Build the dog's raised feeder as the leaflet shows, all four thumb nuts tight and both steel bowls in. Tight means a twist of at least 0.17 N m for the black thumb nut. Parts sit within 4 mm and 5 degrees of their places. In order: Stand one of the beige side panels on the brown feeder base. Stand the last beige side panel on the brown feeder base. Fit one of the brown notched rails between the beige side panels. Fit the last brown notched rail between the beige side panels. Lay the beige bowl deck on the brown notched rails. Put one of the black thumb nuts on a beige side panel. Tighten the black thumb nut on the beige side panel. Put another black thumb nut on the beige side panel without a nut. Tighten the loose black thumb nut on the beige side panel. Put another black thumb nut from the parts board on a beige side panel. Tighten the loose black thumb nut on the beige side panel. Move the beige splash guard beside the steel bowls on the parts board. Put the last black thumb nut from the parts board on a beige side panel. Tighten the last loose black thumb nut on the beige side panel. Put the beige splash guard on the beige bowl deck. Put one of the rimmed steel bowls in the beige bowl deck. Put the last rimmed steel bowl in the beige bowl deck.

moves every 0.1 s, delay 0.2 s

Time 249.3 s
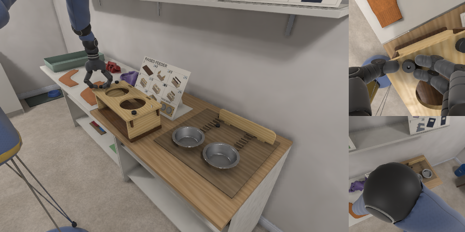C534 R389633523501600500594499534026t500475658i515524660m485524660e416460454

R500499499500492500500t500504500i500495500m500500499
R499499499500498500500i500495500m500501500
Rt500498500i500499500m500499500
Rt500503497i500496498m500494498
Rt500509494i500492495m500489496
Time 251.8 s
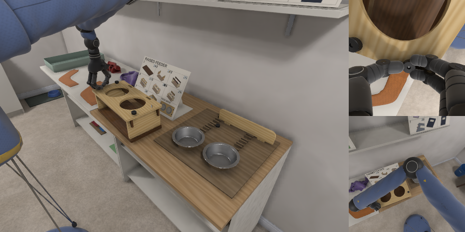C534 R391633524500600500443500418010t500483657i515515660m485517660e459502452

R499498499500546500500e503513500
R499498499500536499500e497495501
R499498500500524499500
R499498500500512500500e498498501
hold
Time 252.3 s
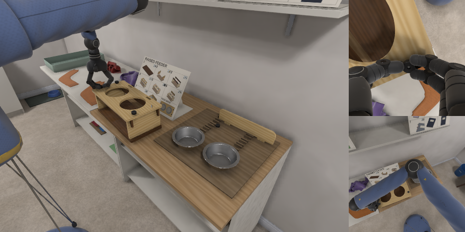C534 R391633524500600500401500487010t500483657i515514660m485517660e462508451

hold
hold
R499498500500515500500
R499498500500529500500i500491495m500486493e499503501
R499498500500536500500e497495501
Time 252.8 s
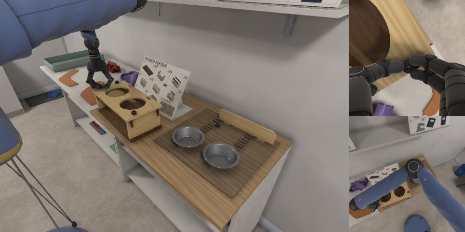C534 R391633523500600500400500498010t500483657i515513660m485517660e462507451

R499498500500536500500
R499498500500532500500
R499498500500525500500e499503501
R500498501500515500500
R500498501t500514493i500493496m500482492
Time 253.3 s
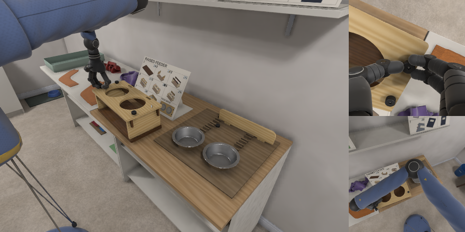C534 R391633523500600500415500552009t500483657i515512659m485518660e463509451

hold
hold
R500498500499515500500e499502501
R499498500499530500500e496495502
R499499500500536500500e496497502
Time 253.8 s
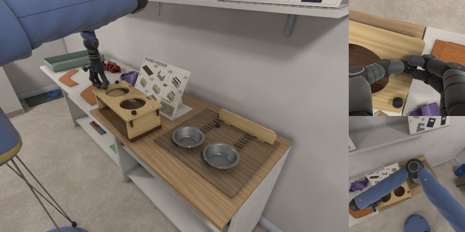C534 R391633523500600501422499562008t500483658i515510659m485518660e463508451

R499498500500536500500i500497497m500480489
R500499500500532500500e500507501
R501499500500526500500i500500499e497494501
R500498500500515500500
hold
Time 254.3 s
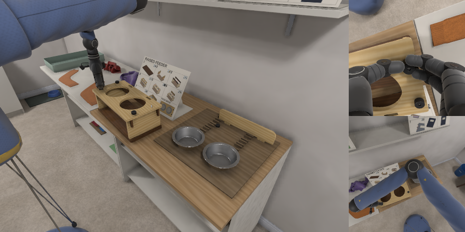C534 R390633523500600500468500595006t500485658i515506657m485520661e462508451

hold
Ri500502501m500478488
Rt500509495m500483492
Rt500503498i500501500m500494498
Rt500499500m500500501
Rt500498500i500502500m500501500
Rt500497500i500504500m500502500
Rt500496500i500506500m500503499
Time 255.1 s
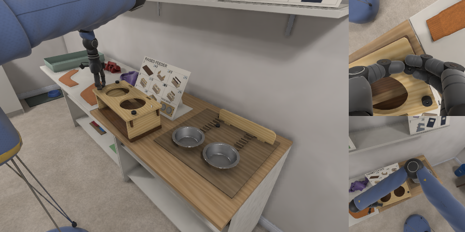C534 R390632523500600501480500598008t500484658i515506657m485522662e461506451

Rt500490501i500518501m500508499
Ri500522502m500508499
Rt500494500i500522502m500507498
Rt500498500i500514502m500500499
Ri500502501m500495500
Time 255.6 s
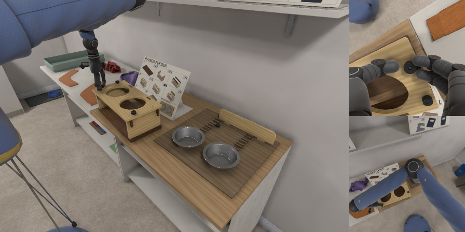C534 R391632523500600501481500598030t500474659i515523659m485530661e462506451

R498499499i500496501
hold
Rm500498500
hold
Ri500499500
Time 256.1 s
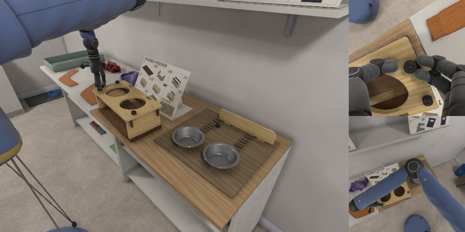C534 R391632523500600500481500598031t500473659i515526660m485526660e462506451

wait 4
R499499500500479500500t500501500i500499500m500499500e494490502
R499499500500458500500
R499498500500449500500t500502499i500498499m500498499e490479502
R500498501500448500500t500506497i500495498m500495498
R500498501500449500500t500501500i500499500m500499500e488480502
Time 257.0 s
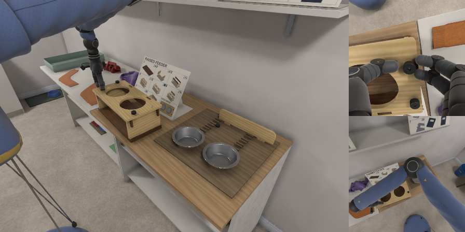C534 R390633523500600500445500583029t500474659i515525660m485525660e460502451

R500499501500448500500t500503499i500497499m500497499
R500499501500452500500t500502501i500497501m500497501e485481503
R500499501500466500500t500503501i500496501m500496501
R499498501500481500500t500503501m500496501
Rt500503501i500496501m500500501
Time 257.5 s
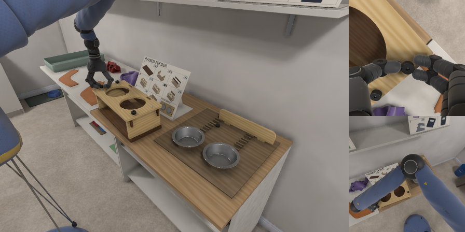C534 R391632524500600500400500509020t500478658i515521659m485521659e454490452

R499499500500498500500t500498500i500495500m500501500
Ri500495500
Ri500495500
R498499499500505499500i500495500
R498499499500524500500t500504499i500498499m500497499
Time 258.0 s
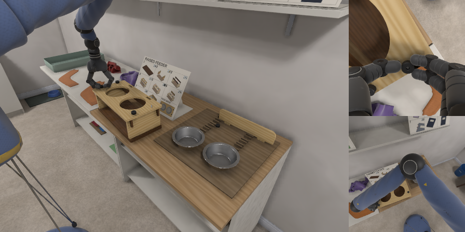C534 R391632524500600500400500498017t500478658i515515660m485520660e452488452

R498499498500543500500t500510496i500494496m500492497e513521499
R499499498500551500500t500516493i500491494m500488495
R499499498500551500500t500514493i500490494m500487494e512523499
R498499498500551500500t500513493m500486493
R497498498500551499500t500509495i500496498m500487494
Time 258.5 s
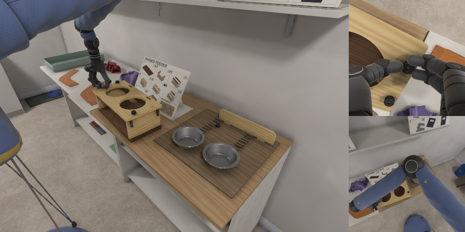C534 R391633523500600500416500555009t500482657i515509658m485519660e457495452

R498498499500545500500t500510495i500497499m500485493e506519500
R498499499500534500500t500511494m500482491
R499499499500520500500m500480490
R500499499500509500500t500513494i500499501m500479490
Rm500478490
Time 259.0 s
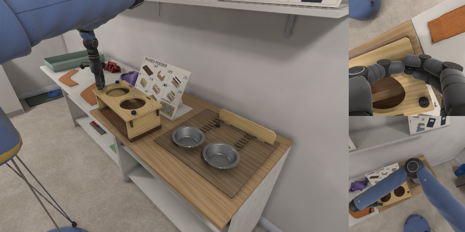C534 R390632523500600500477500597005t500485657i515503656m485521661e461504451

hold
Rt500511493m500481490
Rt500505497m500489495
Rt500499500m500499500
Rt500498500i500502500m500501500
Rt500497500i500504500m500502500
Rt500496500i500505500m500503500
R500499500t500491500i500517502m500507499
Rt500491501i500519502m500509498
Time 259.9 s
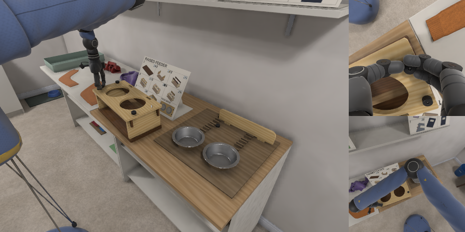C534 R390632523500600500481500598008t500483658i515503656m485524662e462505451

Ri500521503m500508498
Ri500524504m500501499
Ri500514503m500496500
Ri500502501m500493500
Ri500495500m500494500
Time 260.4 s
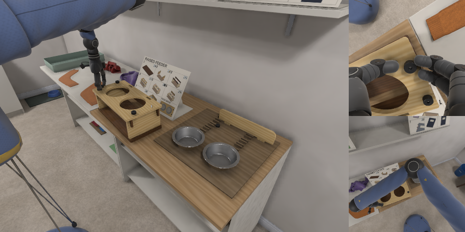C534 R391632523500600500482500598033t500474658i515525659m485533660e462505451

Ri500494500
hold
Rt500497500i500501500m500502500
R499494500
R499486500i500502500
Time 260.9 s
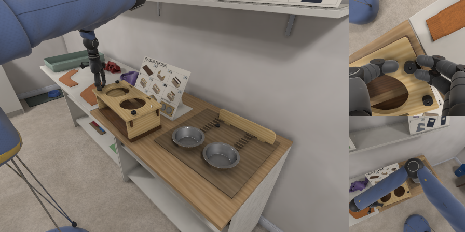C534 R390632523500600500481500598031t500473659i515526660m485526660e462505451

R498477500
R498471499m500501500
R499472499
R499479500e499488498
R499487501e497491500
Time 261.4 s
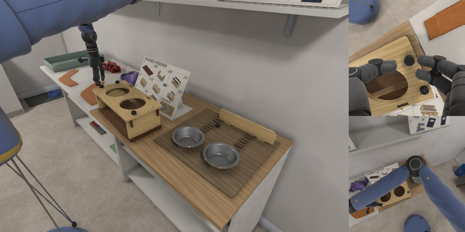C534 R390622523500600501481499598036t500470658i515528660m485528660e462500450

hold
R499498500
hold
hold
hold
Rt500500501i500501501m500501501
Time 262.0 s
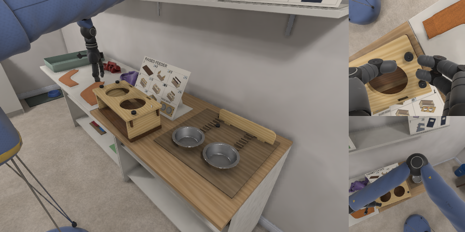C534 R390618523500600500481500598036t500470658i515528660m485529660e462496449

Rt500492508i500508507m500508507
Rt500472519i500529518m500529518
Rt500455519i500543519m500543519
Rt500450509i500547510m500547510
Ri500531502m500530502
Rt500481497i500515499m500515499
Ri500510498m500509498
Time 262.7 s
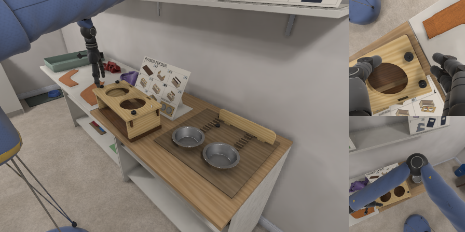C534 R390618523500600500481500598122t500427680i515571680m485571680e462496449

Rm500506499
R501499498500498500500t500505500i500496499m500497499
R513497495501493502500t500512500i500488500m500489500
R528495490503487503500t500512500i500488500
R545493485505480505500t500510499i500489499m500490499
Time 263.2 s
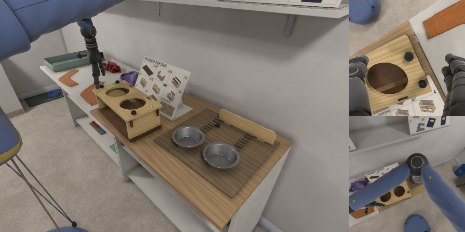C534 R391618523500600500480500598152t500409677i515588678m485589678e463496449

R555493481506475507500t500507500i500489500m500490500e556494452
R561493479506473507500t500506500i500489500m500489500e557495446
R562494478507474506500t500506500i500488500m500488500e554497443
R562496479508475506500t500507500i500488500m500489500e550500442
R561497480508476505500t500508500i500488500m500489500e545502442
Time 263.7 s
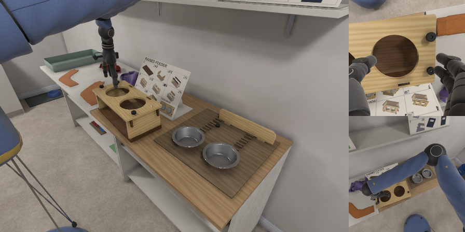C534 R414616515489599507446488584122t500425677i515569678m485570678e487493428

R562497480509476504500t500508500i500488500m500488500e540503442
R561499479510477503500t500509500i500488500m500488500e536505442
R562500479511478502500t500509500i500488500m500488500e532506443
R562501479511479501500t500509500i500488500m500488500e527506446
R562501479511479501500t500509500i500488500m500488500e523506449
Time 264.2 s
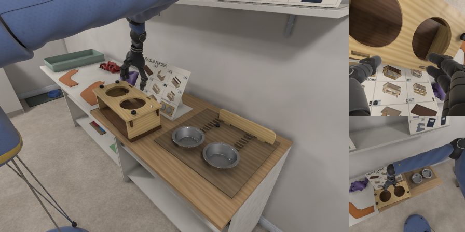C534 R447614505476596515418472549093t500437677i515551678m485553678e509492397

R561501480512480501500t500509500i500488500m500488500e520506450
R561502480513481500500t500511500i500488500m500488500e517508453
R561503479513481499500t500511500i500495500m500494500e514509457
R562503479513481498500t500512500i500495500m500494500e513516460
R561503479514481498500t500512500i500498500m500496500e512522463
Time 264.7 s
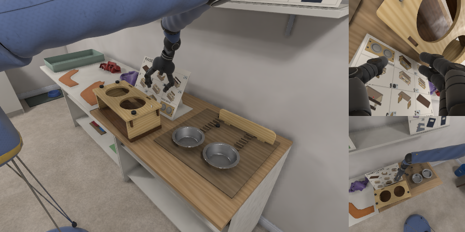C534 R481616494467591525407464508061t500451677i515533678m485535678e521495370

R561504479514482497500t500512500
R561504479515483497500t500507498i500494498m500493498e508520469
R561504479515483496500t500504500i500499500m500499500e507523473
R562504479515483495500t500502500e505518480
R562503480516483494500e504515484
